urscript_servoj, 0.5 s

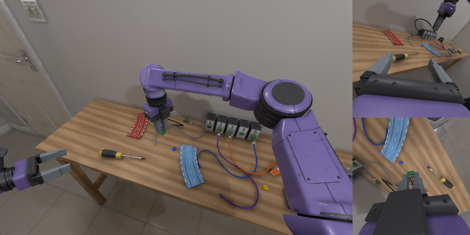R joints 112 20 72 77 -32 -109 -118, 546 -78 988, -5 -5 -100, -44 90 -2, 19. L joints 137 65 10 98 46 -62 81, 529 281 941, 38 -90 -22, -89 -42 20, 94. Torso joints 693. Base. Camera 131 -22 1416, 72 -20 -67, -27 -96 0
servoj([1.9629, 0.3501, 1.2646, 1.3485, -0.5509, -1.9080, -2.0595]) # right
rq_move(204) # right
servoj([2.3906, 1.1282, 0.1659, 1.7085, 0.8085, -1.0832, 1.4200]) # left
rq_move(0) # left
set_torso([0.693])
set_base([0.000, 0.000, 0.0000])

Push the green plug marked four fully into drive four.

servoj([2.1921, 0.5674, 1.3113, 1.6562, -0.6338, -1.7359, -1.7670]) # right
rq_move(255) # right
servoj([2.3876, 1.1281, 0.1673, 1.7083, 0.8091, -1.0815, 1.4172]) # left
set_base([0.000, 0.000, -0.0004])
